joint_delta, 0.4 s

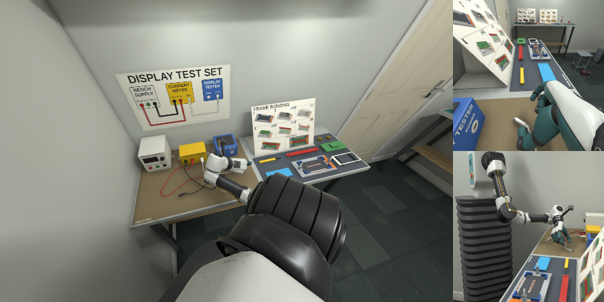R joints -4 27 89 -20 -106 158, 282 -556 45, 24 -52 -82, -88 -47 4, 38, tips 15 11 114, 15 84 115, 6 43 74, -10 40 66, -21 39 59. Torso joints 455. Base. Head -55 46. Camera 36 -71 706, 40 -57 -72, -82 -57 0

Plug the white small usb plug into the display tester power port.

R501500499500500500511t500491508i499511509m500500501r500500500l500500500 B500500500
